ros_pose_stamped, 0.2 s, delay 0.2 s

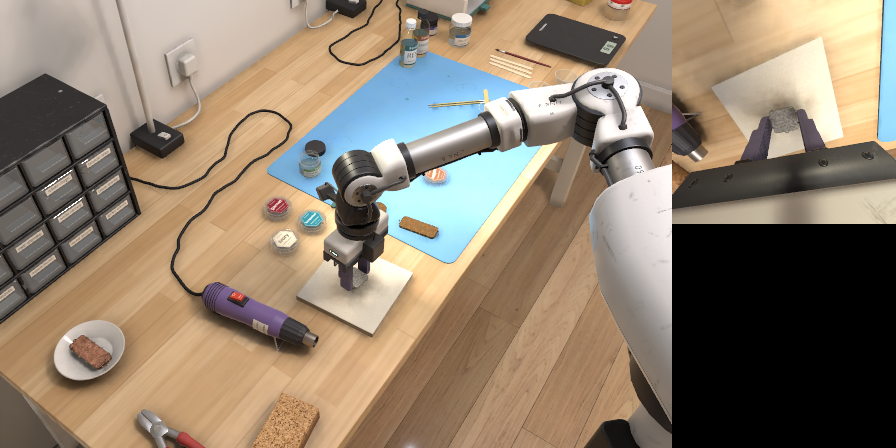R 594 298 38, 0 -1 -100, 64 -77 0, 37. Camera -65 450 886, 67 -12 -73, -17 -99 0
pose: {position: {x: 0.5944, y: 0.2981, z: 0.0380}, orientation: {x: 0.940, y: 0.342, z: -0.002, w: 0.003}}
gripper: {position: 0.0369}

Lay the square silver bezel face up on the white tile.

pose: {position: {x: 0.5937, y: 0.2979, z: 0.0258}, orientation: {x: 0.940, y: 0.340, z: -0.002, w: 0.002}}
gripper: {position: 0.0269}
